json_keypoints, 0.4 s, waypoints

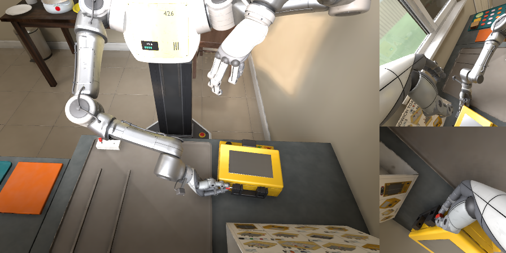R 588 262 60, -6 100 -1, 7 0 -100, 1, tips 16 38 134, 17 62 135, 7 48 67, -11 47 60. L 486 224 465, -1 0 -100, -77 64 1, 65, tips 12 -10 133, 26 -91 135, 7 -91 135, -11 -43 71. Base. Camera 949 151 836, -64 -3 -77, -4 100 0
{"right": {"points": [596.0, 142.6, 61.3, 587.6, 262.3, 70.9, 589.0, 262.3, 50.1], "thumb": [16.5, 37.9, 133.8], "index": [17.2, 61.7, 135.2], "middle": [6.9, 48.2, 66.9], "ring": [-10.7, 47.1, 60.1]}, "left": {"points": [487.2, 224.5, 585.0, 453.6, 251.4, 465.2, 518.5, 196.8, 464.7], "thumb": [12.0, -10.2, 133.4], "index": [25.6, -91.1, 135.5], "middle": [7.1, -91.4, 135.4], "ring": [-11.0, -43.4, 71.0]}, "base": [0.0, 0.0, 0.000]}

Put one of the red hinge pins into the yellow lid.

{"right": {"points": [605.0, 146.6, 63.9, 587.4, 265.6, 70.0, 588.7, 265.1, 50.0], "thumb": [24.4, 54.7, 128.2], "index": [20.2, 46.7, 129.4], "middle": [7.0, 48.7, 67.9], "ring": [-10.7, 47.2, 60.1]}, "left": {"points": [487.3, 225.3, 584.9, 453.6, 252.2, 465.1, 518.5, 197.6, 464.7], "thumb": [11.9, -10.3, 133.4], "index": [25.5, -90.8, 135.5], "middle": [7.1, -91.8, 135.4], "ring": [-11.0, -43.6, 70.7]}, "base": [-0.1, 0.1, 0.000]}
